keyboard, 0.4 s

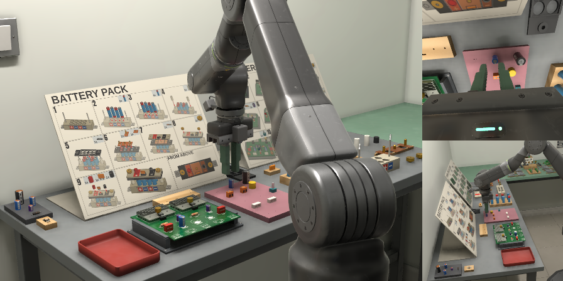R 40 475 1450, 0 100 -1, 76 0 65, 20. Base. Camera 529, 0 27 96, 100 1 0

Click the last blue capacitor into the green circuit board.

> d2 f13 w5
